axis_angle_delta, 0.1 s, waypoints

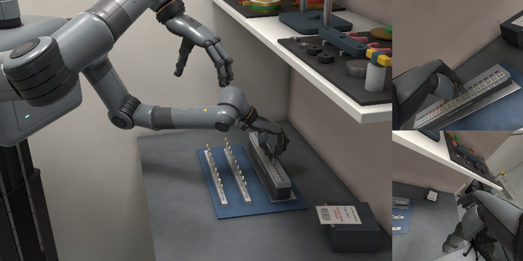R 496 95 469, 0 0 -100, 100 0 0, 96, tips 17 -13 122, 29 106 123, 6 107 125, -18 107 121. L 569 435 105, 9 5 -99, -81 -58 -10, 8, tips 24 -41 123, 24 -55 124, 6 -76 125, -15 -76 121. Base. Camera 890 -783 804, -38 81 -44, 91 41 -4

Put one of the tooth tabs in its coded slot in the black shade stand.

right position: -0.1 0.0 0.1
left position: -0.1 0.0 0.0; rotation: 0.71 -0.71 -0.02 0.8; gripper: 0.0; thumb: 0.2 -1.6 -0.7; index: -0.1 1.3 -0.6; middle: 0.0 0.0 0.0; ring: 0.0 0.0 0.0
base: 0.0 0.0 0.1
